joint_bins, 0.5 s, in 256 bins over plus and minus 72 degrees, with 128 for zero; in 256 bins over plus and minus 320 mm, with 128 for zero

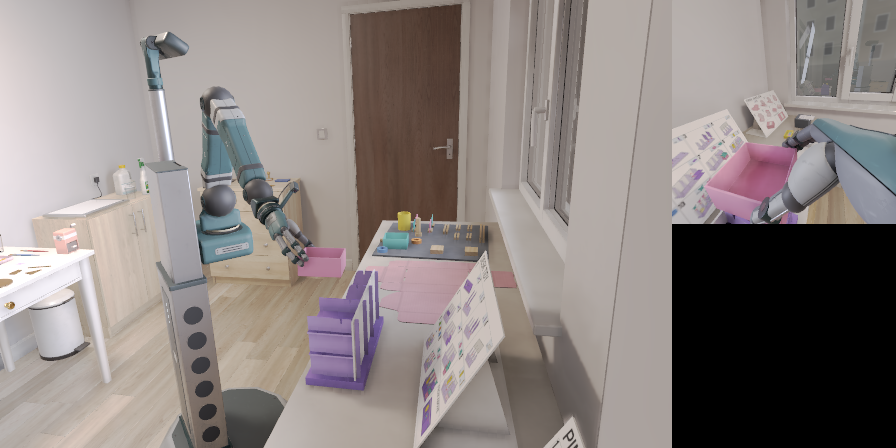R joints 89 14 122 -18 54, 109 -589 297, 50 -52 -70, -63 -77 11, 87, tips 15 -4 125, 21 99 126, 4 97 126. Torso joints 649. Base. Camera -329 -1553 669, 46 85 -28, 87 -49 -5

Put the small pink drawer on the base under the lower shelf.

133 128 134 123 128 190 128 128 128 128 128 128 128 128 128 128 128 128 128
